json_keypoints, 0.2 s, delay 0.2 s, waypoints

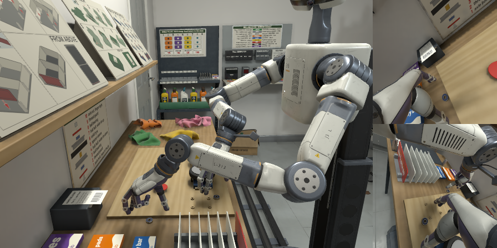R 439 182 66, -1 0 -100, 76 65 -1, 96, tips 15 -9 124, 24 102 125, 6 103 125, -10 40 66, -22 39 59. L 657 283 53, 0 0 -100, -100 1 0, 94, tips 15 9 124, 24 -98 127, 6 -102 125, -10 -40 66, -21 -39 60. Base. Camera 550 966 522, -2 -96 -29, -100 3 -2
{"right": {"points": [439.8, 182.4, 186.5, 394.7, 144.6, 66.9, 482.7, 220.1, 66.1], "thumb": [14.8, -8.9, 124.0], "index": [23.9, 102.4, 125.4], "middle": [6.1, 102.9, 125.0], "ring": [-10.3, 40.0, 65.7], "little": [-21.7, 39.3, 59.3]}, "left": {"points": [657.9, 282.6, 173.1, 600.3, 283.3, 53.3, 714.4, 282.6, 52.8], "thumb": [15.2, 8.9, 124.0], "index": [23.6, -97.9, 126.7], "middle": [5.9, -102.5, 125.3], "ring": [-9.9, -40.1, 66.1], "little": [-21.2, -38.9, 59.6]}, "base": [0.0, 0.0, 0.000]}

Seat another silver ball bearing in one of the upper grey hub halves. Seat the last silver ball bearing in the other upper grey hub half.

{"right": {"points": [439.0, 182.8, 178.5, 394.2, 145.6, 58.6, 482.3, 221.0, 58.3], "thumb": [14.7, -9.1, 124.3], "middle": [6.0, 103.3, 124.9], "ring": [-10.3, 39.9, 65.7], "little": [-20.8, 39.4, 59.0]}, "left": {"points": [657.5, 282.4, 165.1, 600.2, 283.0, 45.2, 714.5, 282.8, 45.0], "thumb": [15.3, 8.8, 124.0], "index": [23.1, -101.7, 125.5], "middle": [5.9, -102.4, 124.7], "ring": [-9.9, -40.2, 66.2], "little": [-20.9, -38.9, 59.6]}, "base": [0.0, -0.1, 0.000]}
